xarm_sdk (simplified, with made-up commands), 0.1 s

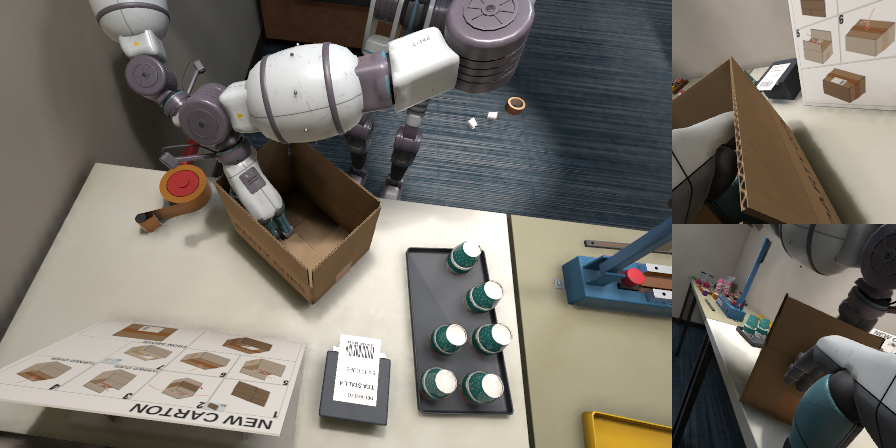R 602 -250 78, 3 45 -89, 43 80 42, 110, tips 22 -7 153, 30 123 155, 6 124 154. L 746 -136 94, -2 -3 -100, -43 -90 4, 50, tips 21 -23 153, 30 -93 155, 6 -93 155. Base. Camera 1032 104 784, -44 -12 -89, -33 95 3
right.set_servo_cartesian([602.0, -250.2, 77.6, 154.9, -9.6, 156.2])
right.set_gripper_position(786)
right.move_thumb(21.6, -7.2, 153.2)
right.move_index(30.0, 123.0, 154.7)
right.move_middle(5.9, 123.6, 154.3)
left.set_servo_cartesian([746.0, -136.4, 94.0, 177.8, 0.0, -25.8])
left.set_gripper_position(354)
left.move_thumb(21.2, -22.9, 153.4)
left.move_index(30.1, -92.9, 154.8)
left.move_middle(5.6, -92.9, 154.5)
base.move(0.0, 0.0, 0.0)

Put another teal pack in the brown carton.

right.set_servo_cartesian([601.9, -250.1, 77.6, 154.9, -9.6, 156.2])
right.set_gripper_position(790)
right.move_thumb(21.6, -7.7, 153.0)
right.move_index(29.9, 123.8, 154.5)
right.move_middle(5.7, 124.0, 154.7)
left.set_servo_cartesian([746.0, -135.7, 136.2, 177.8, 0.0, -25.8])
left.set_gripper_position(353)
left.move_thumb(21.4, -22.7, 153.4)
left.move_index(30.1, -92.3, 154.7)
left.move_middle(5.7, -93.2, 154.5)
base.move(0.1, 0.0, 0.0)
